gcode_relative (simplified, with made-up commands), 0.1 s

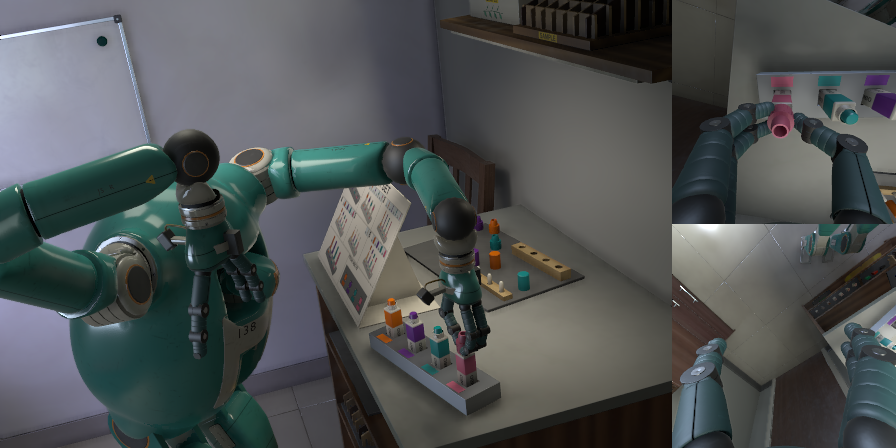R 307 -315 346, 0 0 -100, 0 100 0, 126, tips 0 -75 146, 12 74 147, -12 74 147. L 539 32 116, -1 -1 -100, -76 65 0, 17, tips 0 16 143, 12 -18 146, -12 -17 145. Base. Camera 861 -1082 832, -40 84 -37, 92 37 -14

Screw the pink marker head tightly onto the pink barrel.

T2 G91 G1 X0.0 Y0.0 Z0.0 A0.0 B0.0 C0.0 S2.5
T2 M100 (thumb) 0.0 18.0 12.0
T2 M100 (index) 0.0 -17.0 10.0
T2 M100 (middle) 0.0 -16.0 9.0
